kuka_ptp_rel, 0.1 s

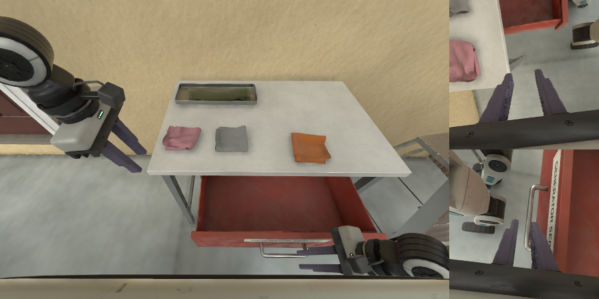R joints 54 88 -112 135 57 -28 -39, 200 -226 748, 7 47 -88, 100 -2 7, 21. L joints 96 63 -87 125 96 -85 -27, 385 214 982, 9 -14 -99, -100 -1 -9, 38. Torso joints 366. Base. Head 0 52. Camera 145 0 1328, 62 0 -79, 0 -100 0

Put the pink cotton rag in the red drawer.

R: PTP_REL {A1 1.07, A2 1.46, A3 1.37, A4 -0.08, A5 6.92, A6 -2.36, A7 -5.30}
R: GRIP(23.8)
